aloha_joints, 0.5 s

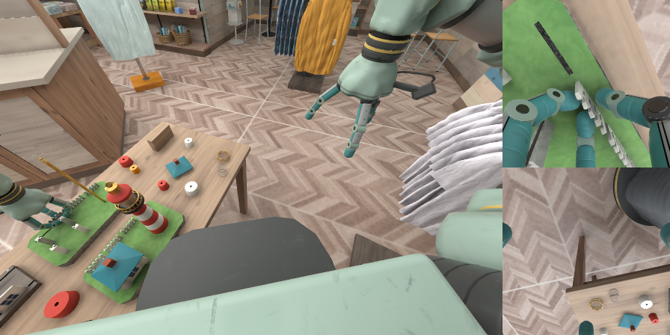R joints 114 57 -83 118 -117 136 91, 383 -280 1082, 0 0 -100, -23 97 0, 142, tips 0 -82 147, 71 41 147, -71 41 147. L joints 97 73 -124 75 -104 75 37, 425 602 778, 0 4 -100, 53 85 3, 16, tips 0 19 146, 12 -8 145, -12 -8 146. Torso joints 310. Base. Camera 99 -11 1338, 61 -10 -79, -17 -99 0
[1.697, 1.279, -2.173, 1.317, -1.814, 1.312, 0.654, 0.11, 0.000, 0.019, 0.146, 0.012, -0.008, 0.145, -0.012, -0.008, 0.146, 1.986, 0.995, -1.456, 2.057, -2.035, 2.372, 1.584, 1.00, 0.000, -0.082, 0.147, 0.071, 0.041, 0.147, -0.071, 0.041, 0.147, 0.310, 0.000, 0.000, 0.000]

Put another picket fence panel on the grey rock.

[1.732, 1.289, -2.174, 1.331, -1.835, 1.350, 0.645, 0.17, 0.000, 0.021, 0.147, 0.016, -0.010, 0.146, -0.018, -0.010, 0.147, 1.986, 0.996, -1.456, 2.057, -2.035, 2.372, 1.584, 1.00, 0.000, -0.082, 0.147, 0.071, 0.041, 0.147, -0.071, 0.041, 0.147, 0.310, 0.000, 0.000, 0.000]
